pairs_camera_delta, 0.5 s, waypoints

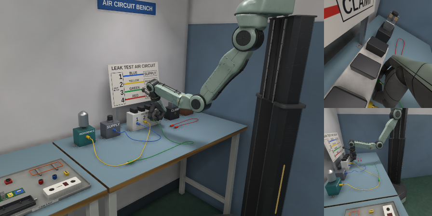R -60 88 1666, -36 92 14, 72 18 67, 6, tips 19 39 127, 24 74 130, 8 54 76, -13 51 68. Base. Camera 1413, 3 -96 -28

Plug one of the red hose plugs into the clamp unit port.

position x=+64 y=-23 z=-11 rotation rx=+2.5 ry=-17.2 rz=-6.2 grip=+6 thumb thumb_x=+2 thumb_y=-5 thumb_z=+1 index index_x=-1 index_y=+5 index_z=+1 middle middle_x=+0 middle_y=-1 middle_z=+13 ring ring_x=+0 ring_y=-3 ring_z=+11 | base forward=+0 left=+0 turn_left=+0.0
